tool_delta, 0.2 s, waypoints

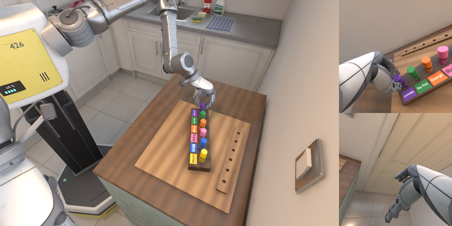R -189 373 80, 0 100 0, 64 0 -77, 104, tips 9 -10 133, 25 112 135, 7 113 135, -11 113 131. L 162 591 612, 1 100 -3, -99 1 12, 20, tips 15 -31 134, 26 -69 135, 6 -66 135, -11 -46 60. Base. Camera 699, 0 73 68, 100 0 0

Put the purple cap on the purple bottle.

R500500500 L501495488500500500510t499506500i500493500m500491500r500501503 B500500500
